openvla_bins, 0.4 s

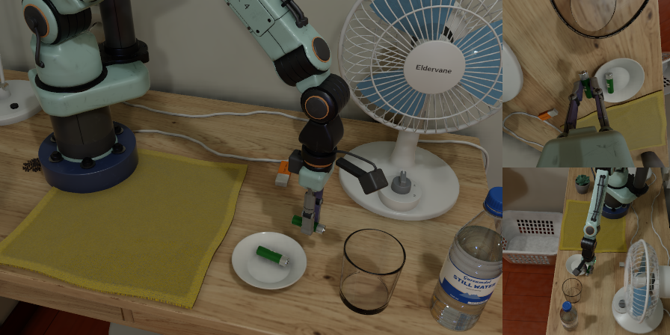R 87 74 730, -1 78 62, -45 55 -70, 13. Camera 582, 2 -78 -62

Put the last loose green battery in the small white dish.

96 151 115 119 128 134 0
